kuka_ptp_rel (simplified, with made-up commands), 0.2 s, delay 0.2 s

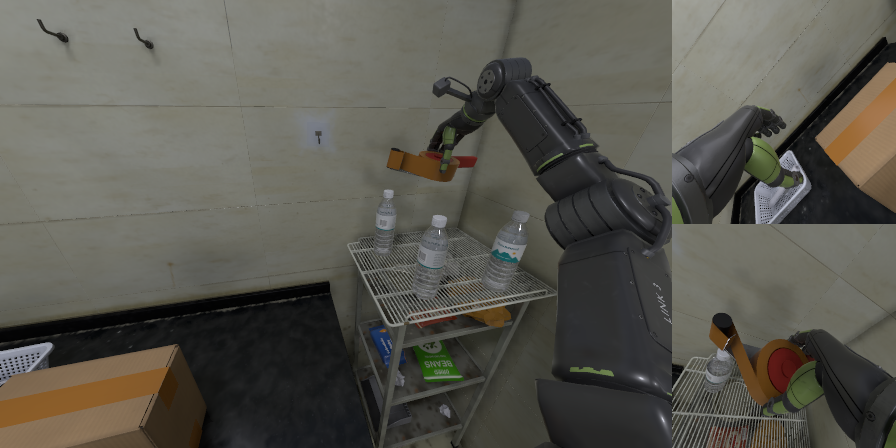R joints 132 59 -91 50 75 -83 19, 530 -585 1358, 21 3 -98, 84 -51 16, 96, tips 15 -8 123, 20 109 122, 4 108 125, -13 103 122, -28 103 103. L joints 45 67 -11 89 88 -70 -25, 536 430 1158, 33 -7 -94, -81 48 -33, 75, tips 15 -2 124, 21 -92 125, 4 -91 126, -12 -92 121, -27 -91 108. Torso joints 467. Base. Head -28 26. Camera 104 -44 1468, 80 -42 -43, -47 -88 0

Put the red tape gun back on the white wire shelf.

R: PTP_REL {A1 -2.92, A2 -0.31, A3 -0.09, A4 -4.68, A5 -0.20, A6 1.43, A7 -4.20}
R: GRIP(87.0)
L: PTP_REL {A1 1.95, A2 -0.63, A3 -0.71, A4 -2.77, A5 -0.36, A6 -1.59, A7 -0.49}
L: GRIP(75.3)
